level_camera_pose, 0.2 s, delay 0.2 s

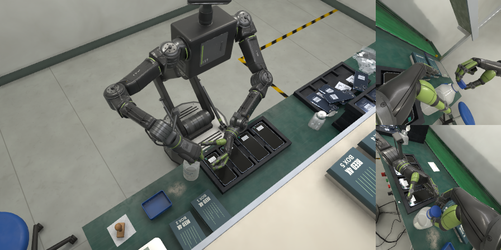R 31 940 499, 4 99 13, 95 1 -32, 26, tips 15 25 124, 24 67 126, 6 65 125, -10 43 56, -22 42 51. L 103 989 530, -93 9 -35, -35 0 94, 96, tips 15 10 124, 21 -100 126, 4 -104 125, -13 -105 122, -28 -103 103. Camera 1129, 1 82 57, 100 -2 0
R508735375504599513595501468026t500500500i500500500m500500500r500500500l500500500 L526747383407509465465500594096t500500500i500500500m500500500r500500500l500500500

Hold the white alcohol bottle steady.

R508739375504599513595500468011t502516496i499490498m500494498l500500501 L526747382t500501500i500496499
